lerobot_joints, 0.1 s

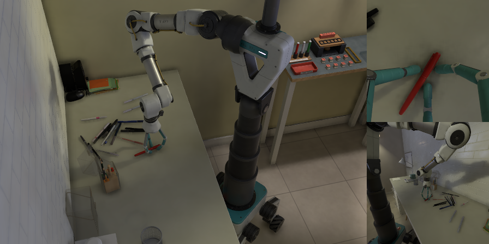R joints 23 75 -83 126 36 -57 -3, 264 -345 12, -1 0 -100, 35 94 0, 29, tips 0 -21 200, 18 10 199, -18 10 199. Torso joints 497. Base. Camera 1171 600 1554, -53 -44 -72, -65 76 0
{"j1.pos": 23.1, "j2.pos": 75.3, "j3.pos": -83.2, "j4.pos": 125.7, "j5.pos": 36.3, "j6.pos": -57.4, "j7.pos": -3.1, "grip.pos": 17, "thumb_x.pos": 0.0, "thumb_y.pos": -21.4, "thumb_z.pos": 199.5, "index_x.pos": 18.3, "index_y.pos": 10.3, "index_z.pos": 199.5, "middle_x.pos": -18.3, "middle_y.pos": 10.2, "middle_z.pos": 199.2, "t1.pos": 497.0, "forward.pos": 0.0, "left.pos": 0.0, "turn_left.pos": 0.0}

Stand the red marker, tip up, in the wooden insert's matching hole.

{"j1.pos": 23.1, "j2.pos": 75.2, "j3.pos": -83.2, "j4.pos": 125.5, "j5.pos": 36.4, "j6.pos": -57.3, "j7.pos": -3.2, "grip.pos": 14, "thumb_x.pos": 0.0, "thumb_y.pos": -16.4, "thumb_z.pos": 199.5, "index_x.pos": 14.3, "index_y.pos": 8.3, "index_z.pos": 199.5, "middle_x.pos": -14.3, "middle_y.pos": 8.2, "middle_z.pos": 199.2, "t1.pos": 496.9, "forward.pos": 0.0, "left.pos": 0.1, "turn_left.pos": 0.0}
